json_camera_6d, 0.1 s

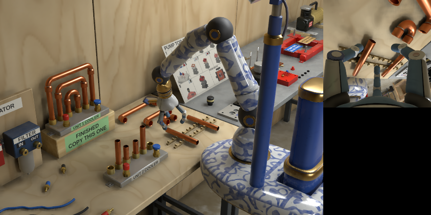R 42 58 2012, 18 75 64, 62 -59 51, 74, tips 0 -45 147, 39 23 147, -39 22 147. Base. Camera 1053, 0 -88 -47
{"arm": {"position": [0.042, 0.058, 2.012], "rotation": [-0.759, -0.308, 0.573, 0.625, -0.592, 0.510], "gripper": 0.074, "thumb": [0.000, -0.045, 0.147], "index": [0.039, 0.023, 0.147], "middle": [-0.039, 0.022, 0.147]}, "base": [0.000, 0.000, 0.000]}

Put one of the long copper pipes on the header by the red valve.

{"arm": {"position": [0.043, 0.062, 2.013], "rotation": [-0.760, -0.306, 0.574, 0.624, -0.592, 0.510], "gripper": 0.072, "thumb": [0.000, -0.042, 0.147], "index": [0.037, 0.021, 0.147], "middle": [-0.036, 0.021, 0.147]}, "base": [0.000, 0.000, 0.000]}
